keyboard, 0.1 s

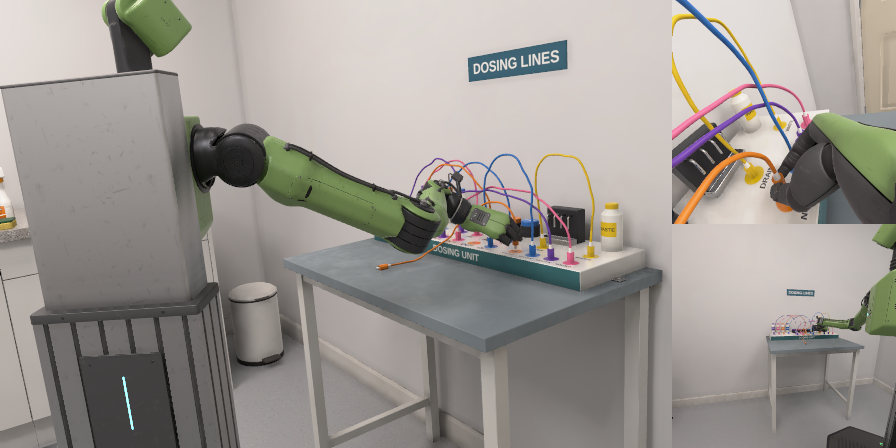R 402 336 1334, 64 63 45, 56 3 -83, 2, tips 16 34 124, 16 59 126, 6 45 63, -10 43 56. Base. Camera 1220, -2 19 98, 100 9 0

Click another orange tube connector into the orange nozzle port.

> f2 k2 q2 x2
